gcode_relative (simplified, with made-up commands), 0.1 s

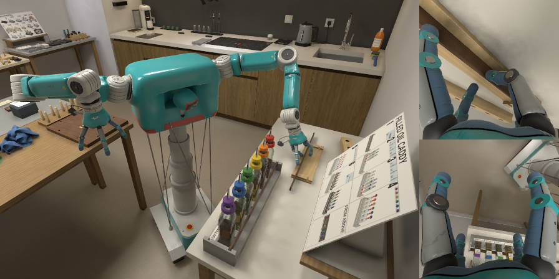R 331 -392 1140, 0 0 -100, 0 100 0, 126, tips 0 -73 123, 72 0 123, 0 72 123, -72 0 123. L 505 448 872, 37 22 -90, -77 -47 -43, 24, tips 0 2 120, 85 0 117, 0 -35 123, -85 0 117. Base. Camera 1132 -402 1627, -73 39 -57, 48 88 -2

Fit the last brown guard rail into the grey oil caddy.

T2 G91 G1 X1.0 Y0.3 Z-3.2 A0.0 B0.0 C0.0 S24.3
